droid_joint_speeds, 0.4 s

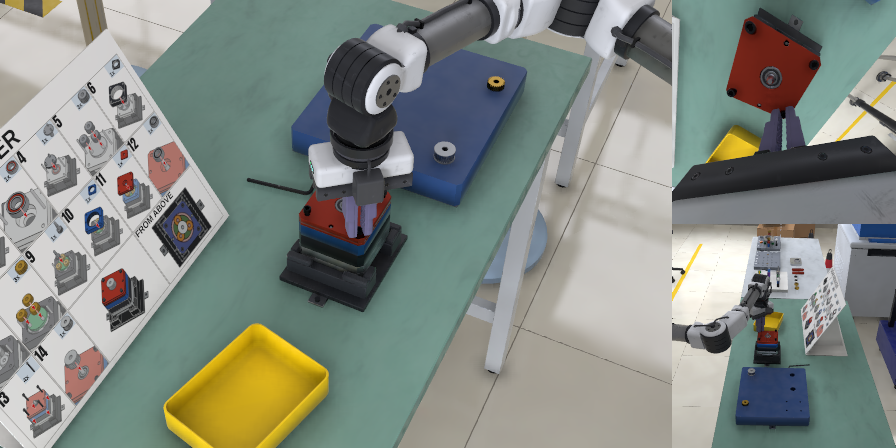R joints 17 96 -81 99 97 -98 -56, 669 278 118, -1 1 -100, -65 -76 0, 8. Torso joints 614. Camera 203 979 1024, 39 -55 -73, -81 -59 1

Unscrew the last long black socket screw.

[-0.02, -0.08, 0.05, -0.01, -0.06, -0.07, -2.03, 1.00, 0.004]
